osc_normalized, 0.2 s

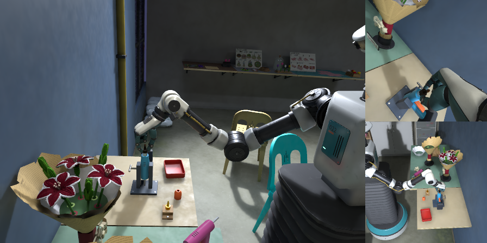R 630 -297 193, -1 -1 -100, 97 24 -1, 4, tips 15 33 124, 16 61 125, 7 44 67, -10 40 60, -21 40 54. Base. Camera 602 582 697, -12 -91 -39, -99 10 7

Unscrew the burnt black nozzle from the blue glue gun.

[0.002, -0.001, 0.001, 0.001, 0.001, 0.623, 1.00, 0.000, 0.000, 0.000, 0.000, 0.000, 0.000, 0.000, 0.001, -0.015, 0.000, 0.003, -0.010, -0.001, 0.004, -0.006, 0.000, 0.000, 0.000]
